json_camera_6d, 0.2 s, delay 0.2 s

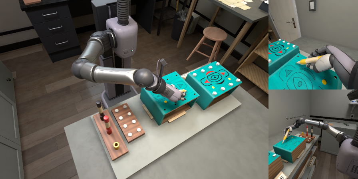R 199 13 641, 55 2 84, 64 64 -43, 11, tips 13 25 104, 20 50 106, 5 47 105, -9 36 47. Base. Camera 708, 4 -60 -80
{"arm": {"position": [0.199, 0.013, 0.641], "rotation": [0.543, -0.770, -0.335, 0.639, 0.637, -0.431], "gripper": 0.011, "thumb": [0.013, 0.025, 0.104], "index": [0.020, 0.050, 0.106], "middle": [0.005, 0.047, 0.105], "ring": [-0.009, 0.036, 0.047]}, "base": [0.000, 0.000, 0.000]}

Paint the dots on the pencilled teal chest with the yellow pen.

{"arm": {"position": [0.199, 0.017, 0.646], "rotation": [0.543, -0.770, -0.334, 0.639, 0.637, -0.431], "gripper": 0.000, "thumb": [0.015, 0.040, 0.100], "index": [0.018, 0.039, 0.102], "middle": [0.004, 0.041, 0.102], "ring": [-0.009, 0.036, 0.047]}, "base": [0.000, 0.000, 0.000]}
